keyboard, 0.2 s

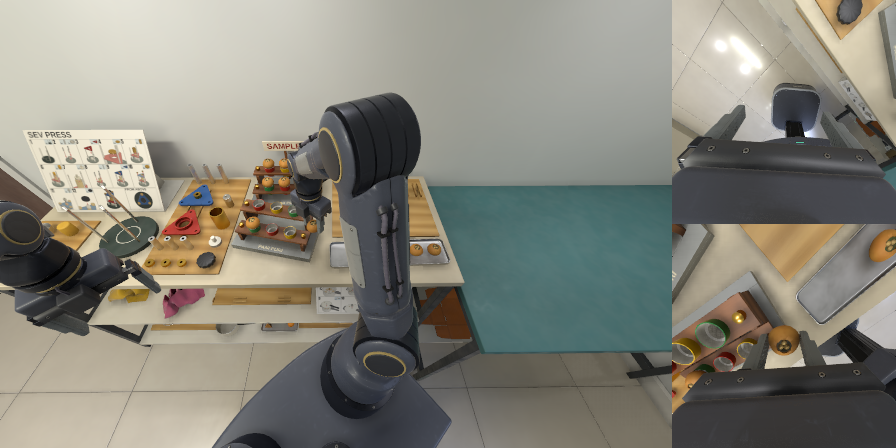R -68 556 461, 1 100 -1, 79 -1 -61, 44. L -406 437 163, 0 100 0, 75 0 66, 110. Base. Head -41 50. Camera 687, 0 77 64, 100 0 0

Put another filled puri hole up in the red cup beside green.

R> a45 r14 w8 e1 x1
